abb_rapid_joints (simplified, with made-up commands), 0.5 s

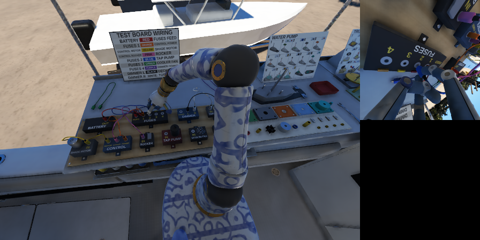R joints 9 29 28 107 28 42 -95, 492 236 78, 0 53 -84, 0 84 53, 20, tips 0 28 101, 10 6 144, -13 4 145. Torso joints 536. Base. Head -8 55. Camera 12 141 649, 57 -8 -82, -14 -99 0
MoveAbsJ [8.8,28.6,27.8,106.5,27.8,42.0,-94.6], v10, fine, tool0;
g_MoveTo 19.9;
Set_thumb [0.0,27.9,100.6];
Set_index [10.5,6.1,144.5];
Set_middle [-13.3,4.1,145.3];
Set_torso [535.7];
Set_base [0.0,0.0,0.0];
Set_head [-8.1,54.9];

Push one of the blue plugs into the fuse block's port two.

MoveAbsJ [8.3,29.4,27.8,106.8,27.7,40.9,-94.5], v20, fine, tool0;
g_MoveTo 5.1;
Set_index [-9.6,1.1,132.9];
Set_middle [8.8,0.3,133.4];
Set_base [0.0,-0.2,0.0];
Set_head [-8.1,54.7];
